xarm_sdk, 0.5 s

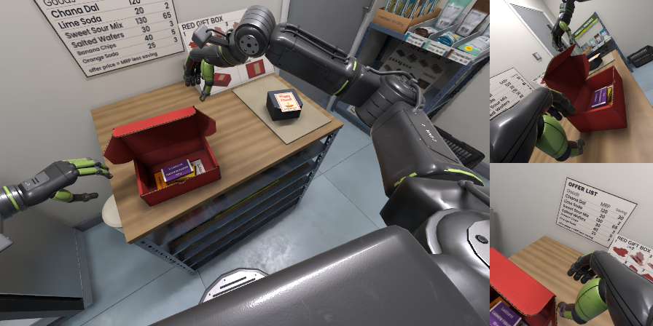R 577 -59 1122, 6 39 -92, 93 32 19, 48, tips 15 15 124, 21 78 125, 4 78 125, -13 79 122, -28 81 109. L 463 251 976, 25 -41 -88, -47 74 -48, 48, tips 15 -15 124, 21 -78 125, 4 -78 125, -12 -78 121, -28 -81 109. Base. Head -20 54. Camera 92 -24 1430, 55 -20 -81, -34 -94 0
right.set_servo_cartesian([576.5, -59.1, 1121.8, 168.4, -20.0, 112.8])
right.set_gripper_position(424)
right.move_thumb(15.1, 15.2, 124.3)
right.move_index(21.2, 78.2, 125.5)
right.move_middle(3.8, 78.0, 125.0)
right.move_ring(-12.6, 78.8, 121.6)
right.move_little(-27.6, 80.6, 109.1)
left.set_servo_cartesian([462.5, 251.1, 975.8, -151.1, -0.4, -147.5])
left.set_gripper_position(428)
left.move_thumb(14.8, -14.9, 124.2)
left.move_index(21.2, -78.4, 124.9)
left.move_middle(4.1, -78.1, 125.2)
left.move_ring(-12.2, -78.5, 121.4)
left.move_little(-27.8, -81.1, 109.4)
base.move(0.0, 0.0, 0.0)
head.move(-19.6, 54.0)

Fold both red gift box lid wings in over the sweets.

right.set_servo_cartesian([596.6, -89.3, 1084.3, 160.8, -28.3, 122.8])
right.set_gripper_position(426)
right.move_thumb(15.2, 15.1, 124.3)
right.move_index(21.2, 78.3, 125.5)
right.move_middle(3.8, 77.8, 125.0)
right.move_ring(-12.6, 78.9, 121.6)
right.move_little(-27.6, 81.2, 109.1)
left.set_servo_cartesian([512.6, 252.4, 1002.7, -148.8, -16.5, -136.9])
left.set_gripper_position(431)
left.move_thumb(14.8, -14.6, 124.1)
left.move_index(21.2, -78.2, 124.9)
left.move_middle(4.1, -77.7, 124.6)
left.move_little(-27.6, -80.3, 109.2)
base.move(0.0, 0.1, 0.0)
